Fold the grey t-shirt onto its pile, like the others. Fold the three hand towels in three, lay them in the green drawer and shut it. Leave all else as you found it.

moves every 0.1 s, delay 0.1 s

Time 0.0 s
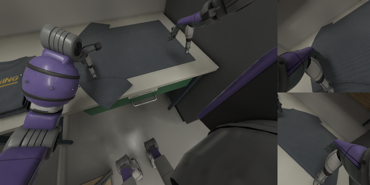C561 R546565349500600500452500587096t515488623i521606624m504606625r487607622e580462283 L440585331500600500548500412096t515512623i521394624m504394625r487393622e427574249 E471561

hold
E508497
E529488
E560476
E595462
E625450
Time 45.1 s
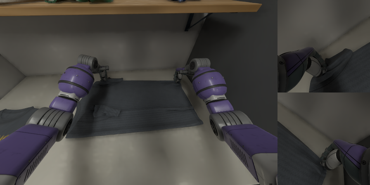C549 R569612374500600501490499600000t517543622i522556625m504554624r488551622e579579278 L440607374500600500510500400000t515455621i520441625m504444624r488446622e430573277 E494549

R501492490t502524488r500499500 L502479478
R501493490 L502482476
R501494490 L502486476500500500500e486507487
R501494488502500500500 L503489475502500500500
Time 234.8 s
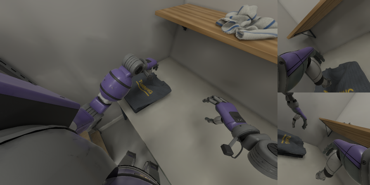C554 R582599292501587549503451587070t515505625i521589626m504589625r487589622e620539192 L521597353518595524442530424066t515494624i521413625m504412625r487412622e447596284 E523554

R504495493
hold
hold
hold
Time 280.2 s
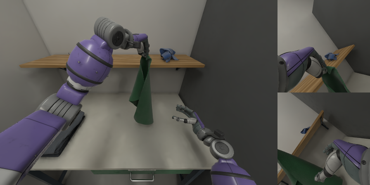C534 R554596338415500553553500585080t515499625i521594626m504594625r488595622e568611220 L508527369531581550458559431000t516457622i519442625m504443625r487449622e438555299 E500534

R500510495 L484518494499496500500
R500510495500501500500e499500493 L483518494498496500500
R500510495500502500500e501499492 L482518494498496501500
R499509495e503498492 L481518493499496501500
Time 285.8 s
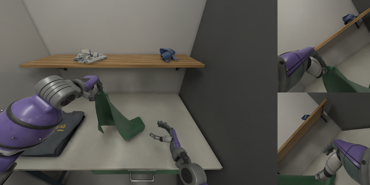C534 R524613323419515557557500582075t515502625i521592626m504591625r488592622e561609203 L450566346502588548496548412000t516457622i519442625m504443625r487449622e399579263 E500534

Re518497504
Re515497504
R495500499499500500500i500499500r500499500 L501500500500499499500
R485499497498500498500t500505500i500496500m500498500e491502499 L502499502500496499500
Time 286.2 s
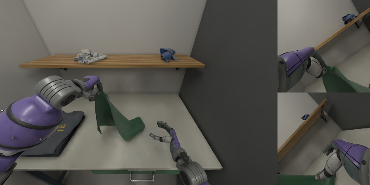C534 R524613323419515557557500582075t515502625i521592625m504591625r488592622e568608204 L450566346502588548496548412000t516457622i519442625m504443625r487449622e399579263 E500534

R476500495497500496500t500502500i500498500r500498500 L503499503500494500500
R472499494496501494500t500504500i500497500 L504497503500493500500
R476499495497501495500t500499500i500501500 L504498502500494500500
R486499497498500497500e495501501 L502499501500496500500
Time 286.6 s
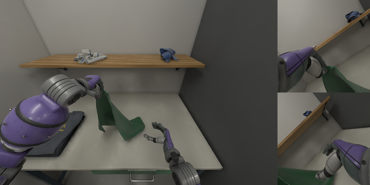C534 R515613321421522557558500581069t515505625i521589625m504590625r488591622e561609203 L452565347499588548503548412000t516457622i519442625m504443625r487449622e402580266 E500534

R496500499e516499506
Re524498508
Re522498509
Re522498510
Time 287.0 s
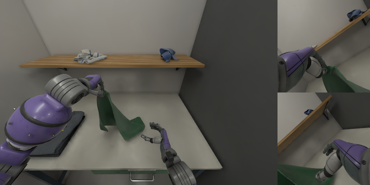C534 R513613321421524556558500581071t515504625i521590625m504590625r488590622e562610204 L452565347498588548505548412000t516457622i519442625m504443625r487449622e404580268 E500534

R494500499499500499500t500501500i500499500r499499500e514499509 L501499501500499500500
R484498497498500497500t500505500i500496500m500498500e499501506 L502498502501496500500
R480498496498500497500t500500499i500499500m500499500e492503505 L503498502501495500500
R487500498498500498500e499502505
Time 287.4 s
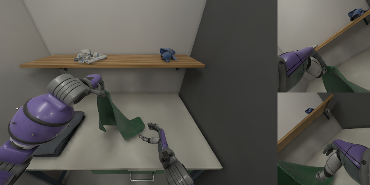C534 R509612320422527556558500581067t515506625i521588625m504589625r487590622e567609208 L452565348496588548508548413000t516457622i519442625m504443625r487449622e405580269 E500534

R496502499t500498500e509500508
R495499499499500498500t500500501i499500500r500499500e507499508 L501498501500498500500
R484500496498501497500t500501500i500499500e495502506 L503499502499495500500
R480498496498501497500t500501500e491503507 L503498502500495500500
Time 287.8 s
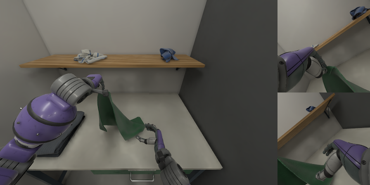C534 R505613320422530556558500581069t515505625i521588625m504589625r487589622e568610210 L453565348495588548511548413000t516457622i519442625m504443625r487449622e407580270 E500534

R488500498e501502509
Rt500501500m500499500e512499512
R493500498499499498500r500499500 L502500501500498500500
R483498497498500496500e495502512 L503498502500496500500
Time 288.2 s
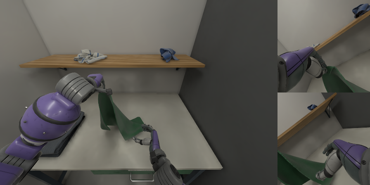C534 R501613319424532556559500581067t515506624i521588625m504588625r487589622e568610213 L453565348493588547514548413000t516457622i519442625m504443625r487449622e409580272 E500534

R480500496497500497500m500499500e496503514 L503499502500495500500
R489500498498500498500e506500517
R497501499t500501500i500499500m500499500r500499500e514498517
R492498499499500498500m500499500e504499515 L502498501500498500500
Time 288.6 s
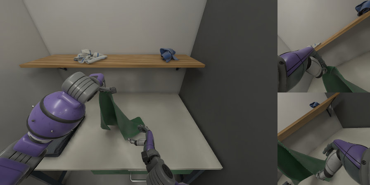C534 R495613317425537555559500580066t515506624i521588625m504587625r487588622e568611219 L454564349490588547518548414000t516457622i519442625m504443625r487449622e412580274 E500534

R481500496497500496500t500502500i500498500m500498500r500499500e487503511 L503499502500495500500
R472499495496501495500t500504500i500498500m500499500r500498500e474506508 L503498503500493500500
R471500494496501495500t500501500m500499500r500499500 L503499503499493500500
R481498496498500496500 L503498502
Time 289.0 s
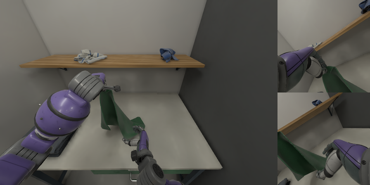C534 R487613316428543554560500580062t515509624i521586625m504586625r487586622e565612224 L455564350487588546524548416000t516457622i519442625m504443625r487449622e415580277 E500534

R492500498 L502500501500498500500
hold
R500500500
hold
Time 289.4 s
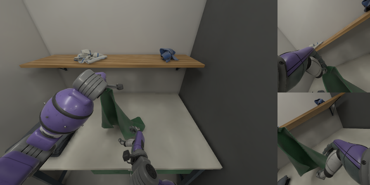C534 R484613315429546553560500580062t515508624i521585625m504586625r487586622e559613225 L456564350486588546527548416000t516457622i519442625m504443625r487449622e417580279 E500534

hold
hold
hold
hold
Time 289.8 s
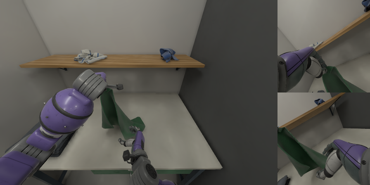C534 R484613315429546553560500580062t515508624i521585625m504586625r487586622e559613225 L456564350486588546527548416000t516457622i519442625m504443625r487449622e417580279 E500534

hold
hold
hold
hold
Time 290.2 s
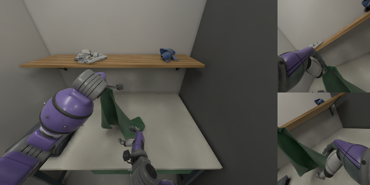C534 R484613315429546553560500580062t515508624i521585625m504586625r487586622e559613225 L456564350486588546527548416000t516457622i519442625m504443625r487449622e417580279 E500534

hold
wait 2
R493502505501496502500t500501500i500499500m500499500r500499500
R487504511502492504500m500499500r500498500
R484505514503490506500t500505500i500497500
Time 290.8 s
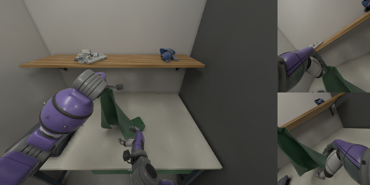C534 R483613316427545552558500581062t515508624i521585625m504586625r487586622e560613226 L456564350486588546527548416000t516457622i519442625m504443625r487449622e417580279 E500534

R484505513503489506500t500502500i500498500m500498500r500498500
R483504512503489505500t500504500i500498500
R483504512502489505500t499500500m500498500
R482505512502490505500t500499500r500499500
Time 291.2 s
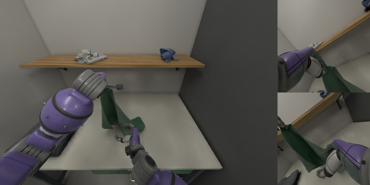C534 R476615321417537542546500589057t515511624i521583625m504584625r487584622e561612233 L456564350486588546527548416000t516457622i519442625m504443625r487449622e417580279 E500534

R483505511503490505500t500499500e501497520
R482505510502493504500e496498518
R482505510501496502500t500501500r500499500
R481503509500498501500m500499500
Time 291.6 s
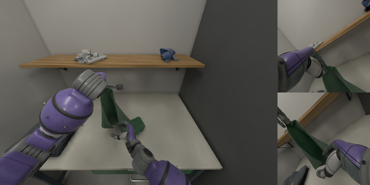C534 R468616325410530532534500594057t515511624i521582625m504583625r487583622e561611240 L456564350486588546527548416000t516457622i519442625m504443625r487449622e417580279 E500534

R481504509500498501500r500498500 L500499500
R481504509i500499500r500499500
R482505508501498501500r500499500
R482504508m500499500
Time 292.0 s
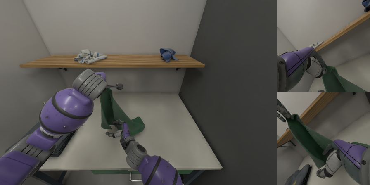C534 R460618329409528530531500595055t515512624i521582625m504582625r487582622e554611244 L456563350486588546527548416000t516457622i519442625m504443625r487449622e417580279 E500534

R483504507500499501500
R488502504
R496501501500499500500
hold
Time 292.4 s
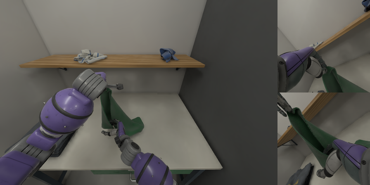C534 R453619331408527528529500596055t515512624i521582625m504581626r487581622e547611246 L456564350486588546527548416000t516457622i519442625m504443625r487449622e417580279 E500534

hold
R500500500
hold
hold
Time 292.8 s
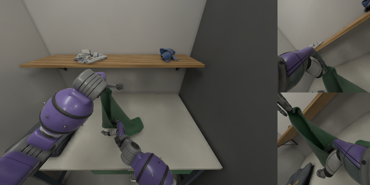C534 R453619331408527528529500596055t515512624i521582625m504581626r487581622e548610247 L456563350486588546527548416000t516457622i519442625m504443625r487449622e417580279 E500534

hold
hold
hold
hold
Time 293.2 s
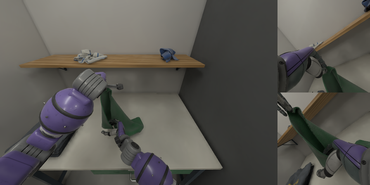C534 R453619331408527528529500596055t515512624i521582625m504581626r487581622e548610247 L456564350486588546527548416000t516457622i519442625m504443625r487449622e417580279 E500534

hold
Rm500499500
R500500501t500501500i500499500r500495500
Rt500507500i500496500m500498500r500494500
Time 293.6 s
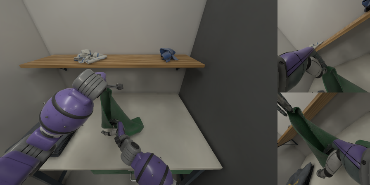C534 R453619331408527528529500596054t515512624i521582625m504581626r487581622e548610247 L456564350486588546527548416000t516457622i519442625m504443625r487449622e417580279 E500534

R500500502t500502500i500498500m500498500r500498500
R501500502t500505500i500495500m500495500r500495500
Rt500504500i500495500m500495500r500495500
R501500501m500495500
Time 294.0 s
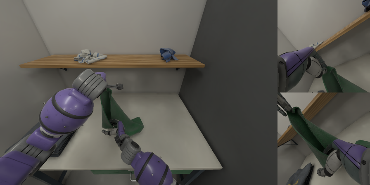C534 R453619332408527528529500596048t515516624i521579625m504578626r487577622e548610247 L456564350486588546527548416000t516457622i519442625m504443625r487449622e417580279 E500534

Rt500504500i500495500m500495500r500495500
Rt500504500i500495500m500495500r500496500
R500500501t500504500i500495500m500495500
Rt500504500i500496500m500496500
